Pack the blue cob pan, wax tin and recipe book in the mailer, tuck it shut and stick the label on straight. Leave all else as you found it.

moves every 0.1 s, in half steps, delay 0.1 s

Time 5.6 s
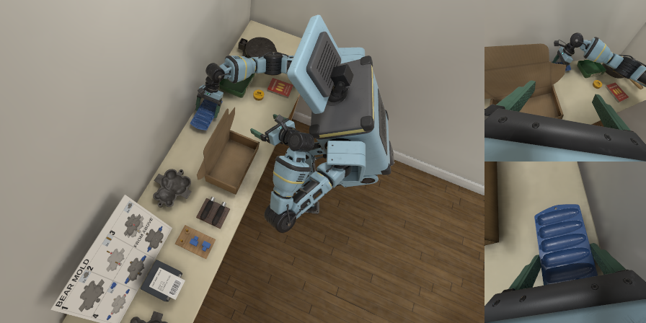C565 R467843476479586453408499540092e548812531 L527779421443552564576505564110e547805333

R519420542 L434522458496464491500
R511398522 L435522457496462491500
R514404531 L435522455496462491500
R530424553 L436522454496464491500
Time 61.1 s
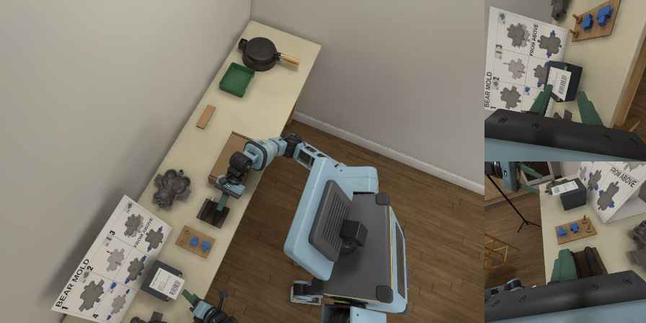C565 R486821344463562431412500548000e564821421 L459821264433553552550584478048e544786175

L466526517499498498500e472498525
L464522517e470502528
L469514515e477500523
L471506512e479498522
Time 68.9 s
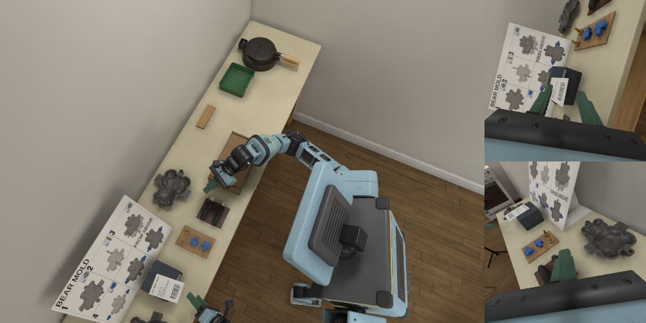C565 R471815361433557452442500581000e568818422 L463822262434540564542590487049e547791167

hold
hold
L477512503e482496514
L455524506e469492524
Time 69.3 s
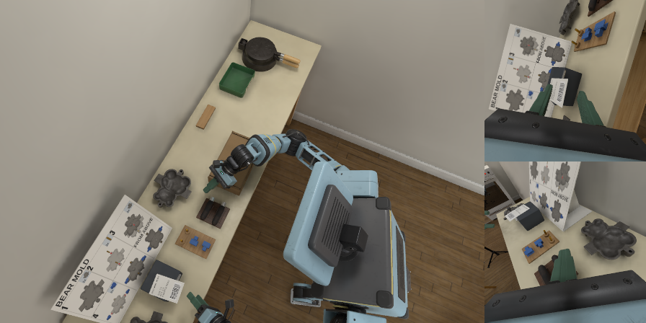C565 R471815361433557452442500581000e568818422 L463823262434540564542590488049e546791168

L449522508
L456514508
L463508509500498500500
L467504510
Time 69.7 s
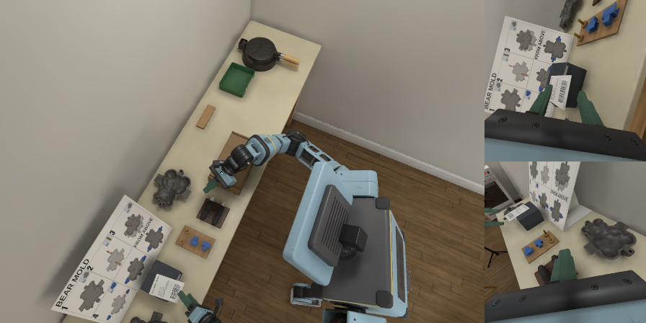C565 R471815361433557452442500581000e568818422 L452827264434540564542590488049e539790174

L481502506
L494500500
hold
L499500498500500500460
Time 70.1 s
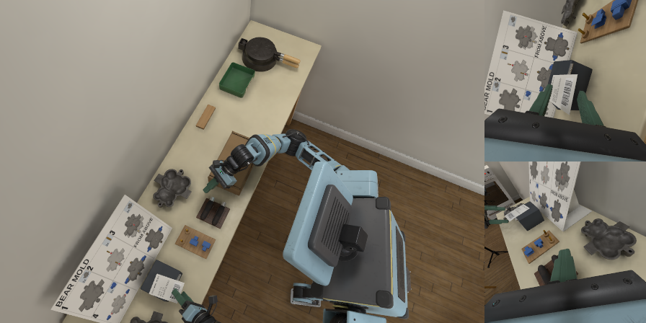C565 R471815361433557452442500581000e568818422 L449827265434540563542590488049e538789176

L500500500500500500460
L501500502500500500460
L500500500500500500469
hold
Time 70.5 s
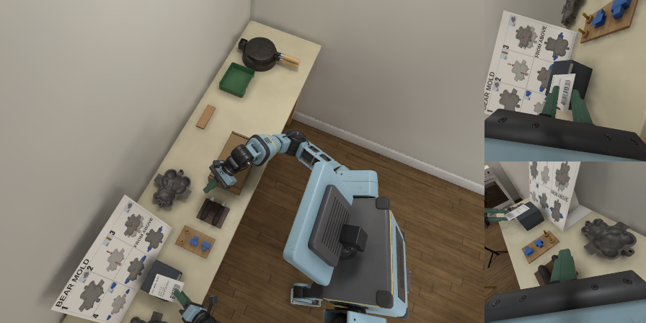C565 R471815361433557452442500581000e568818422 L449827265434540563542590488017e538789176

hold
hold
hold
L514496496
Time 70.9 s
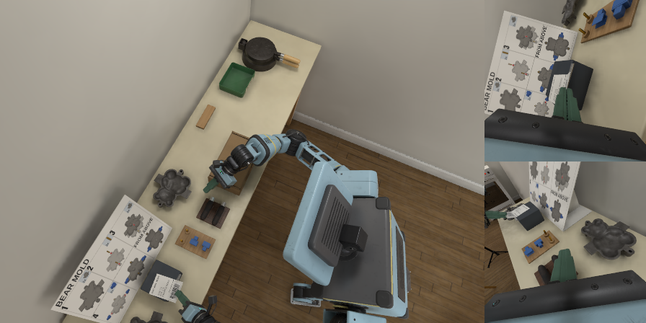C565 R471815361433557452442500581000e568818422 L448827265433539563542590488000e537789176

L523492493
L527486491
L526484494
L529480492
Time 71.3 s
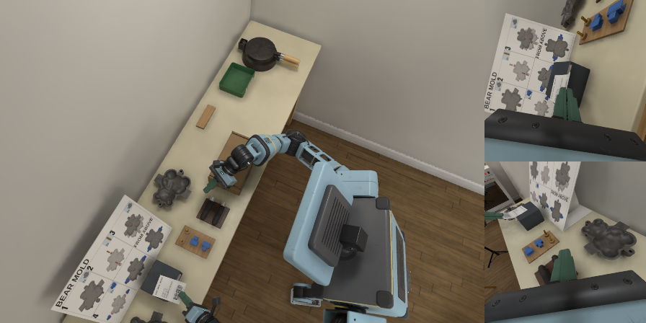C565 R471815361433557452442500581000e568818422 L453825264434540563542590488000e540790173

L537474489
L543466488
L545462488e534486477
L543460488
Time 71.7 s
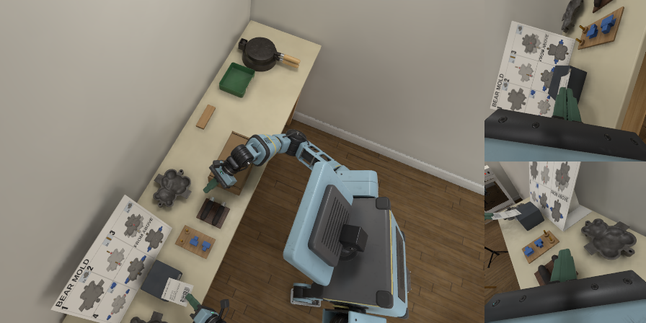C565 R471815361433557452442500581000e568818422 L460820262433540563542590488000e546789168

L540454487
L540438487
L537428489
L524452494
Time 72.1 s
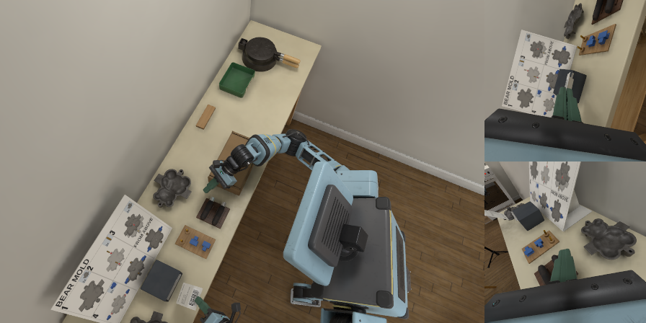C565 R471815361433557452442500581000e568818422 L471806258433539563542590488000e556786163

L508484499
hold
L498500501
L502502506500502500500
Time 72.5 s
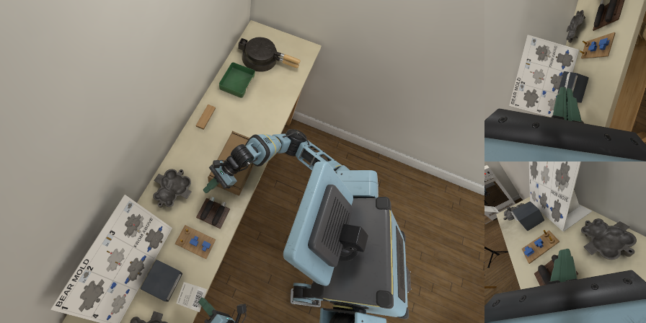C565 R471815361433557452442500581000e568818422 L473802258434540563542590488000e556785162

R501500502 L512512529500508500500
R502502504 L523526555500514500500e475492517
L531532567500516500500e468492522
L531530569500516500500e467496520
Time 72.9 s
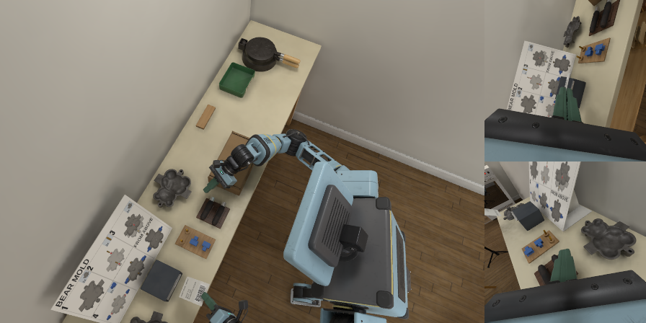C565 R471815362433557452442500581000e568819422 L476806266438540568541590485000e552784165

L531530567500516500500e464500524
R500500500 L530530561500516500500e465504526
L518518538e478502516
hold
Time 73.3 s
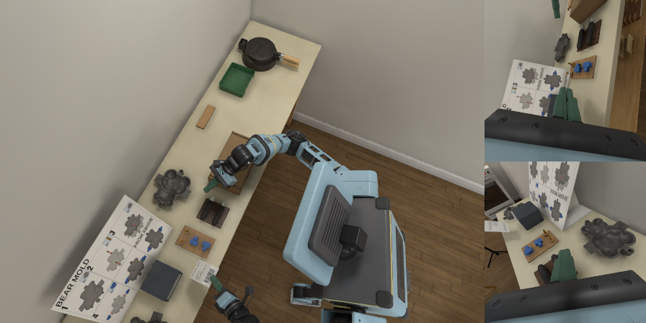C565 R471815362433557452442500581000e568818422 L483812280447540575539590480000e545785170

L503502501
hold
hold
B500499499
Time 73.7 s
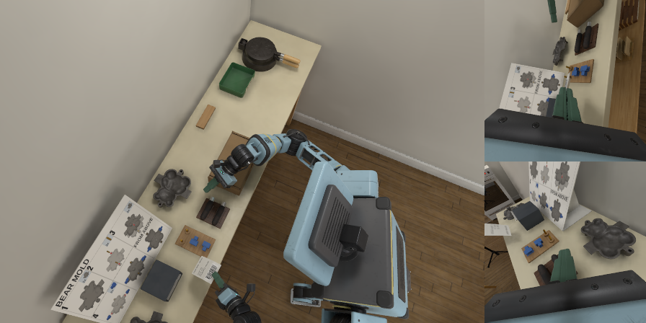C565 R471815362433557452442500581000e569818422 L483813281447540575539590480000e545785170

B498495492
B493488479
L502498504 B489481466
B486475456
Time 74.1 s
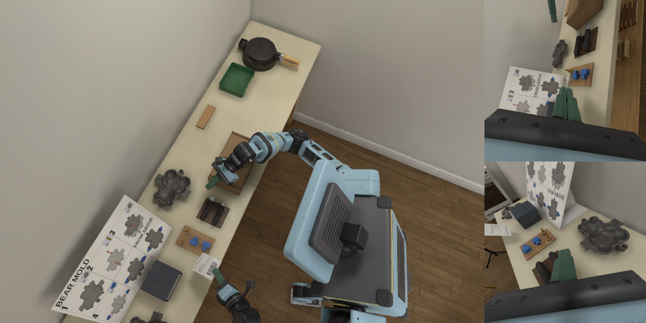C565 R474815368432557454444500583000e574818426 L484813286449540576539590479000e543785175

B484472451
B484472452
B486475457
B489481467
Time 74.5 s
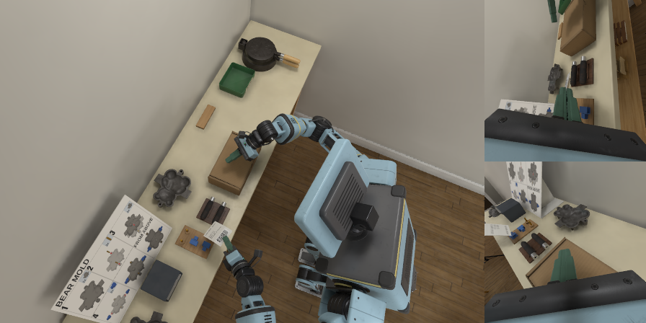C565 R499815403425557466458500591000e609818446 L495812321461540583534590473000e535785203

B494489480
hold
hold
hold
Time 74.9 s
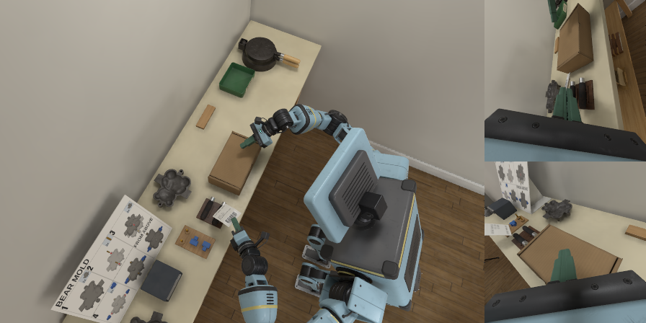C565 R507815413424557469463500593000e616818449 L500812332466540585533590471000e533785209

hold
hold
hold
hold
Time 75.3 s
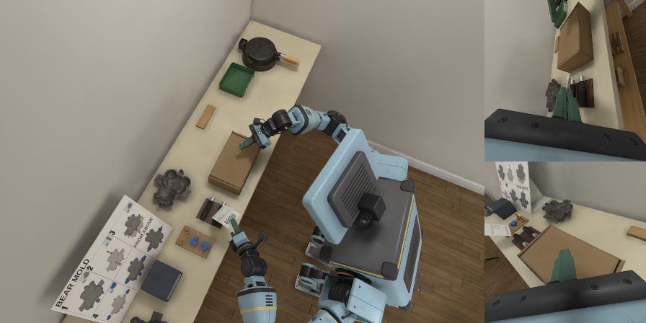C565 R507815413424557469463500593000e616818448 L499812331466540585533590471000e533785209

R497500512502486499500 L504498539500496500500
R495500526503470498500 L510496580500490500500
R493502535502464496500 L513496598500488500500
R494500532502464499500 L513494595500488500500e451502599
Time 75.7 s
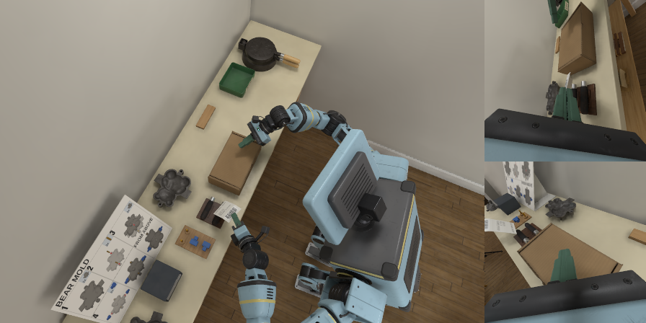C565 R506815416430559459449499586000e613817448 L501812342462540583535590473000e525786223

R495498526502466499500 L512494590501488502500e460492604
R496500528503466498500 L511494592501490502500e467496604
R495502531503464498500 L512496593500490500500e474498606
R494502532503464498500 L512496590500488500500
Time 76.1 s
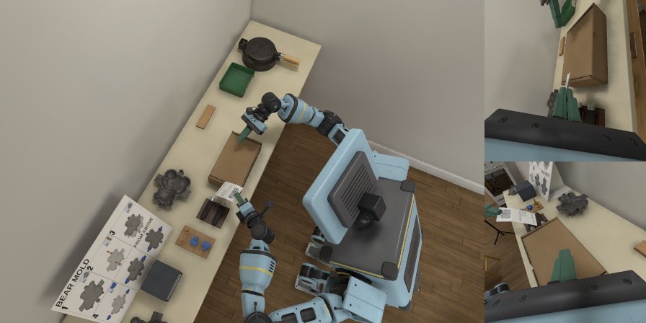C565 R505815422445560442428500569000e605813444 L503811363455540580537590476000e517785246

R495500531503466498500 L513494588501488502500
R496500528503470498500 L513496585500490500500
R499500518502480499500 L511494586500490500500e507492600
L511494589501490502500e516488605
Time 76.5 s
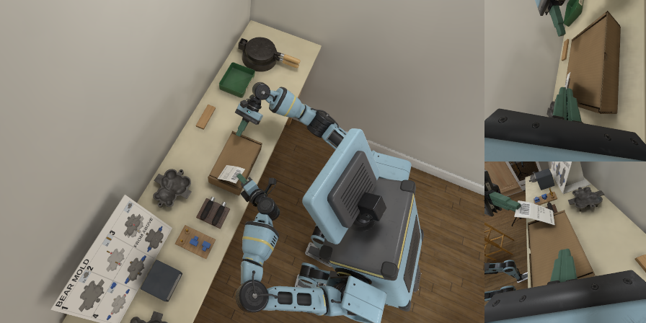C565 R505815428461561431413500549000e594803438 L506810383449540576539590479000e517785269

L513494592500490503500
L512494590500490500500
L508496558500492500500
L503498520
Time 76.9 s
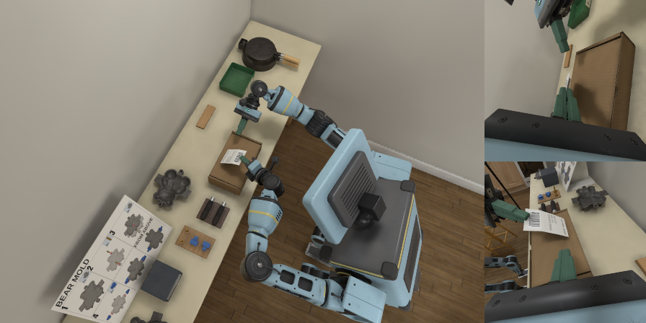C565 R505815429462561431412500548000e594803438 L508809403443540572540590482000e522784289

hold
hold
hold
hold
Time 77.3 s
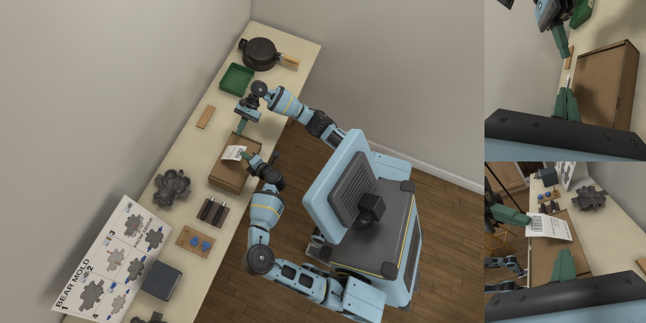C565 R505815429462562431412500548000e594803438 L508808403442540571540590482000e522784289

L502526499
L506548498
L508550497
L509538496
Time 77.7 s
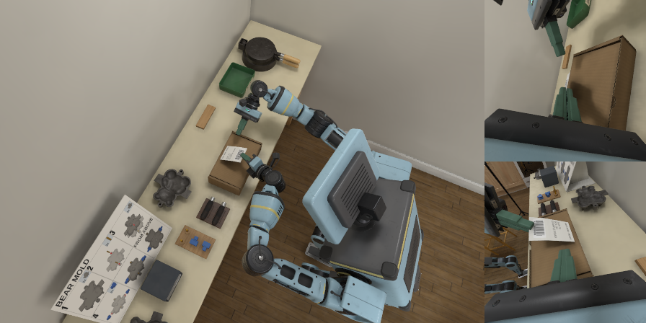C565 R505815429462562431412500548000e594803438 L509815403442540571540590482000e521789290

L511534494
L514534495
L512534493e501514504
L511530494
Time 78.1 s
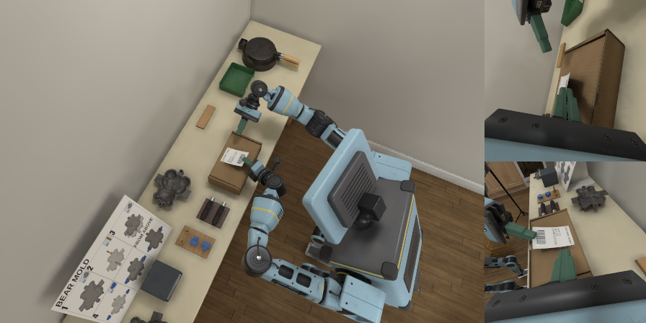C565 R505815429462562431412500548000e594803438 L512823402442540571540590482000e521793290

L506518498
hold
R500500500 L503500500
hold
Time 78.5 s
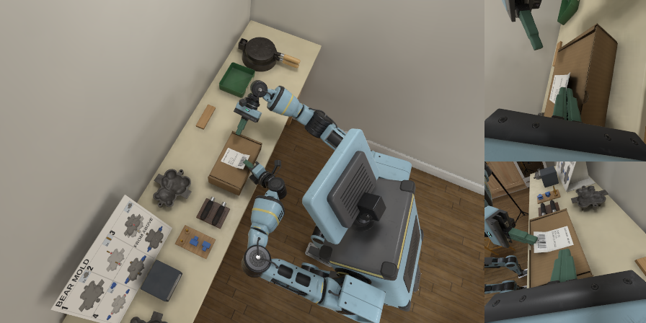C565 R505815429462562431412500548000e594803438 L512826401442540571540590482000e521795290

R498502497
R487510475
R475520449
R469526438
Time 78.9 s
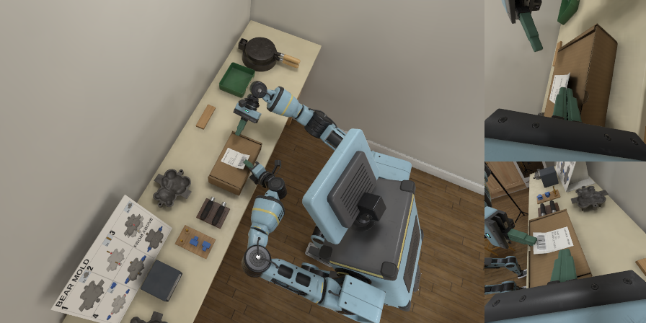C565 R503817425462562431412500548000e593805436 L512826402442540571540590482000e521795290

R470528443
R474528447
R479530458
R486534471
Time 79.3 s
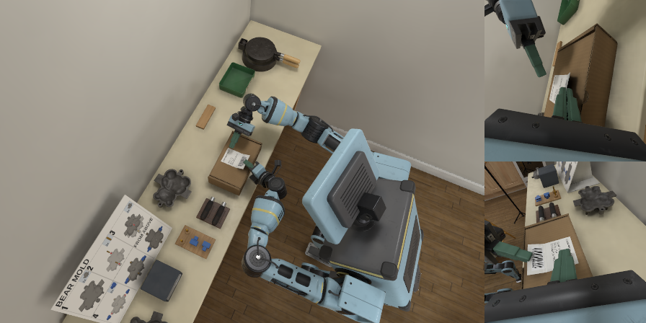C565 R496823413462562431412500548000e590810432 L512826402442540571540590482000e521795290

R493532483
R497526492
R499520498
R500512500
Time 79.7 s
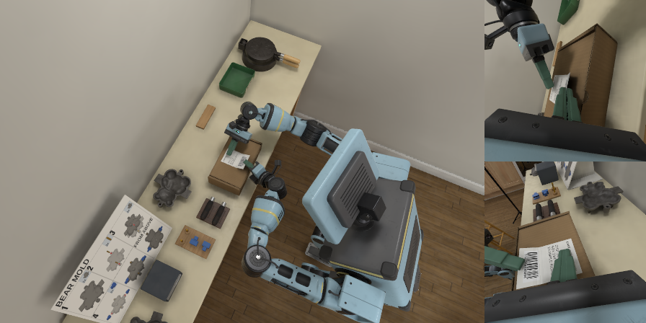C565 R495830409462562431412500548000e590813431 L512826402442540571540590482000e521795290

hold
hold
L502500499500500500514
hold
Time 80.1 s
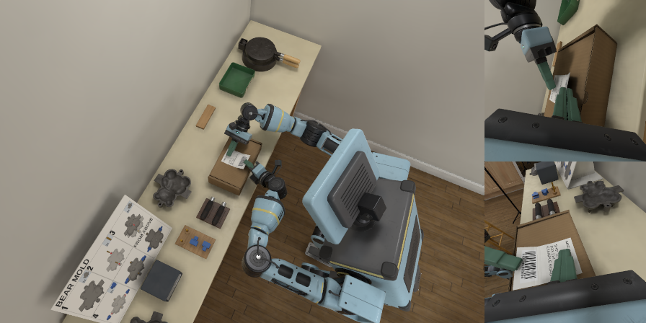C565 R495830409462561431412500548000e590813431 L513826402442540571540590482000e521795290

hold
L497500500
R501498502 L505496496
R501488502 L520486490
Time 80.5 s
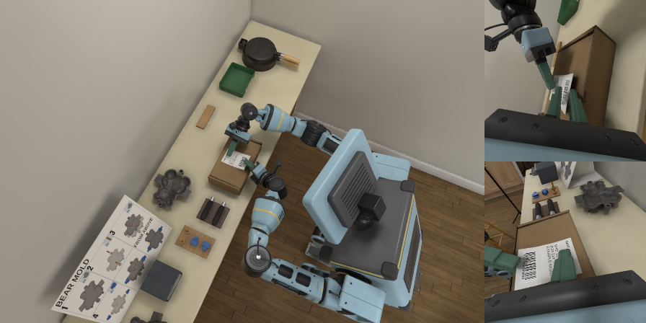C565 R495830409462561431412500548000e590813432 L513826401442540571540590482014e521795290

R515484494 L528480474500498497506
R546490478 L523482453502498493500
R557504476 L510484436504496489512
R534514485 L490484423507494482500e481494427
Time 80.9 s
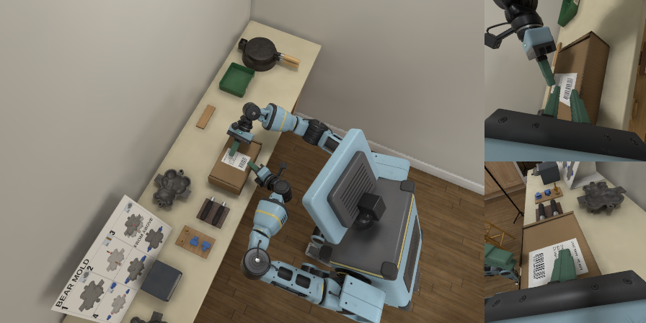C565 R501828407462562431412500548000e597818437 L518823394443541571543589484027e519793283

R509518496 L476484413507492480510e480490405
L468482409507492480500e485492399
R500500500 L469482408509492478510
R500490500 L471484410509492478500
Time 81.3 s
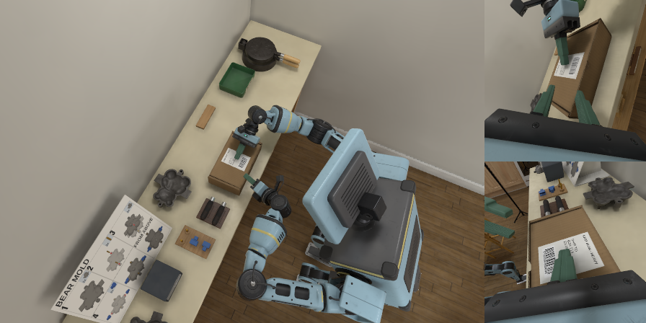C565 R503830406462561431412500548000e599819438 L513819375445545571557582492047e516792261

R512484493 L472482411507492480510
R543490478 L471482410507492480500e514494398
R558502474 L472482411507492480510e520490393
R536512485 L472482411507494480500e529492399
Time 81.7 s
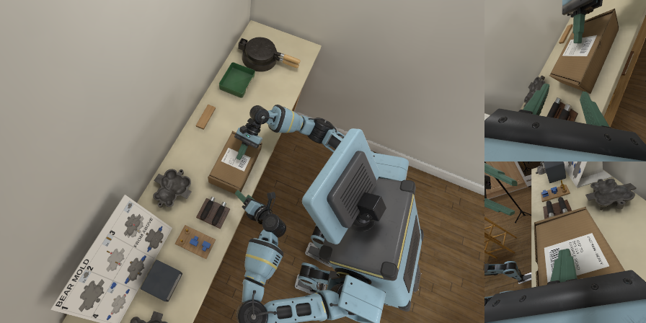C565 R508828404462562431412500548000e602820440 L508815357448548571568574500060e517792244

R509518496 L475484426507494482500e529498414
L486492461e517498455
R498500501 L496500491500500497500
R501488502
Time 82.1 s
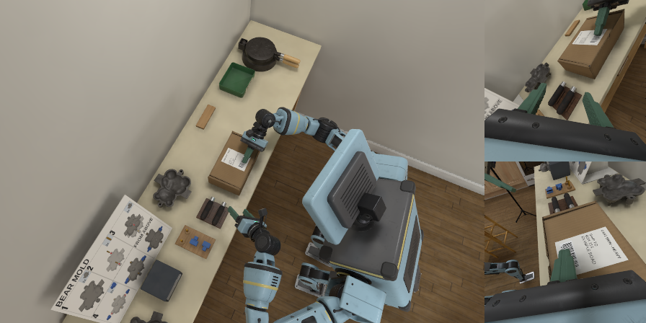C565 R512831402462562431413500548000e606823442 L503812342451550571576565506070e523791226

R500480500
hold
R500496500
L501500502
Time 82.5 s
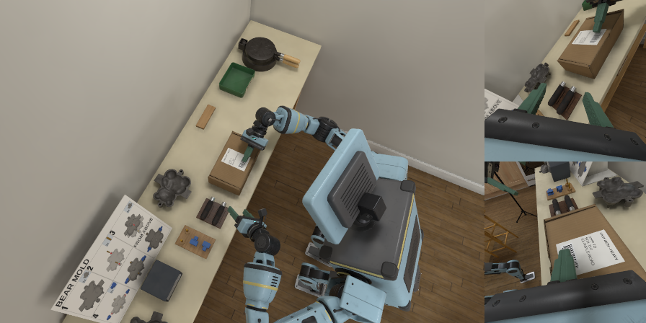C565 R512828402462562431412500548000e606822442 L503812342451551571576565506070e523791226

hold
hold
hold
L499500498
hold
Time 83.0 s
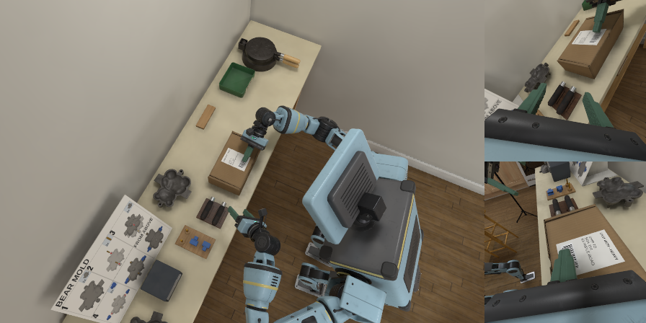C565 R512828402462562431412500548000e606822442 L503812342451551571576565506070e522791226

hold
hold
R515472506500502500510
R535446517498508501529
R556450528498514501500 L502498499
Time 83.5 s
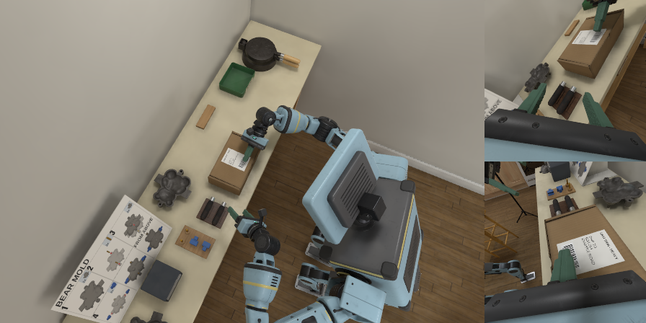C565 R513826402462562431413500549002e607821443 L503812342451551571576565506070e523791226

R572472536500518500533
R580480540498520501500
R579478539498520501527
R579478539498520501500
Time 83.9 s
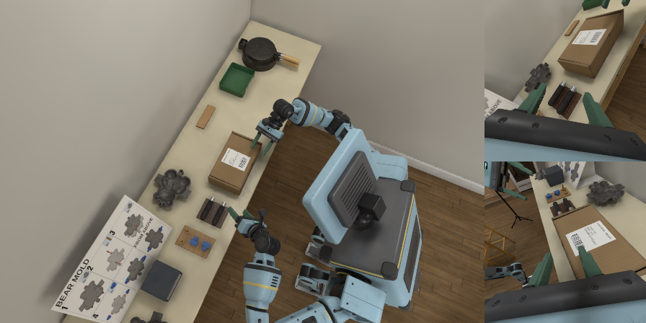C565 R530817411450560438422499562057e629818453 L503812342451551571576565506070e523791226

R572482536498518501500
R545490524500510500500
R515496506
R499500498499500498500
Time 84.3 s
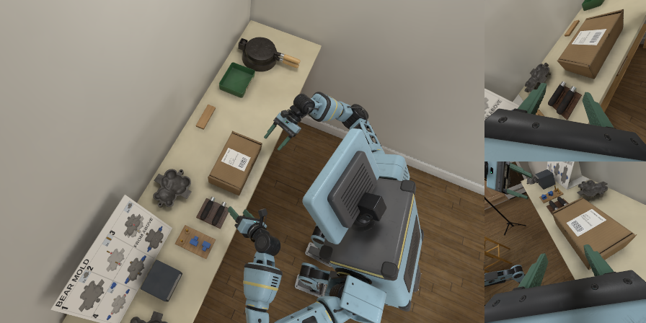C565 R542814418443560444429499570070e642816456 L504812342451550571576565506070e523791226

hold
hold
hold
hold
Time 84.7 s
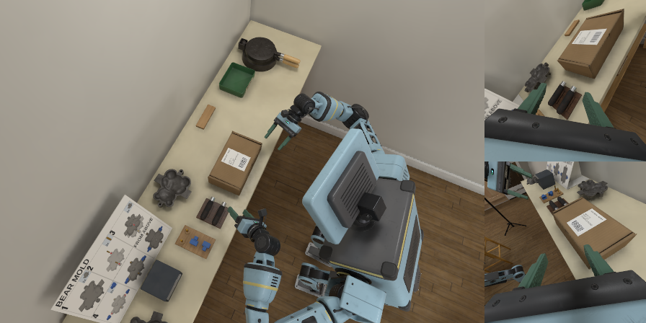C565 R542814418443560443429500570070e642816456 L503812342451551571576565506070e523791226

R500500500
hold
hold
hold
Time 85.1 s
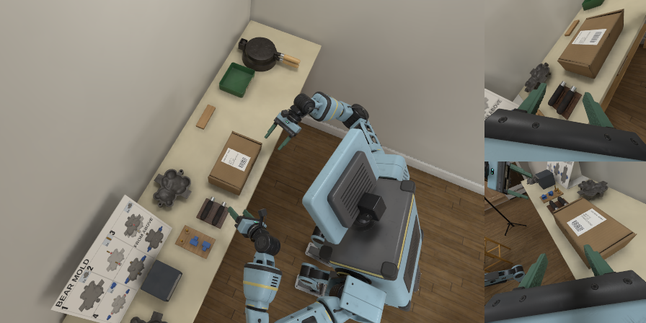C565 R542814418444560443429500570070e642816456 L503812342451551571576565506070e523791226

hold
hold
hold
hold
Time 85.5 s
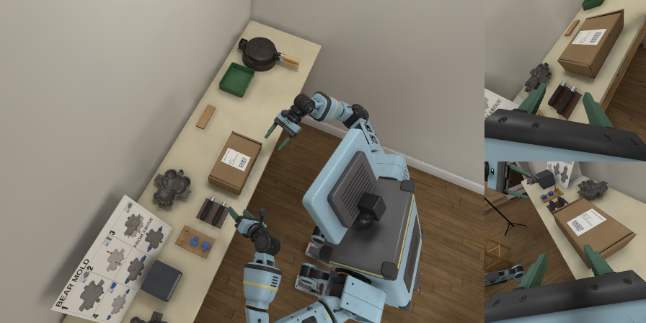C565 R542814418444560443429500570070e642816456 L503812342451551571576565506070e523791226

done
